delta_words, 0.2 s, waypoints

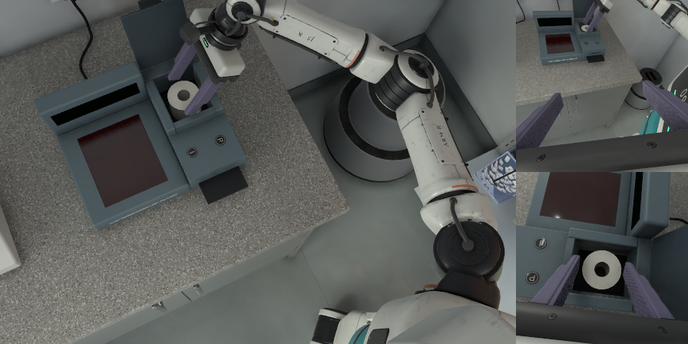R -102 952 461, -45 87 -22, -44 0 90, 70. L 25 731 -109, -3 58 82, 94 -25 21, 128. Camera 1059, 4 95 30, 100 -5 0

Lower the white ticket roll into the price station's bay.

R right 4 up 40 near 4 cw 1 L right 0
